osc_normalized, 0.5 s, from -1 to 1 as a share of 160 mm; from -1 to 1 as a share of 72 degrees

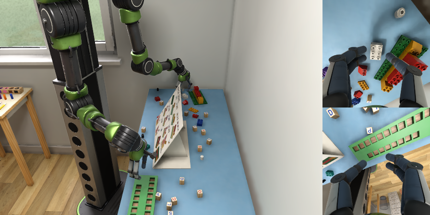R 358 -266 907, 0 0 -100, 0 -100 0, 43, tips 0 -31 145, 12 30 147, -12 30 147. L 216 658 792, 0 0 -100, 63 77 0, 44, tips 0 31 145, 12 -30 146, -12 -30 147. Base. Camera 783 -926 1693, -37 77 -53, 91 41 -3

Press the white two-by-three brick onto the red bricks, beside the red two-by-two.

[0.000, 0.000, 0.000, 0.000, 0.000, 0.000, 0.30, 0.000, 0.000, 0.000, 0.000, 0.000, 0.000, 0.000, 0.000, 0.000, -0.002, -0.002, -0.148, 0.003, 0.002, 0.000, 0.43, 0.000, -0.028, 0.000, 0.000, 0.032, 0.001, 0.000, 0.028, 0.001, 0.000, 0.000, 0.000]
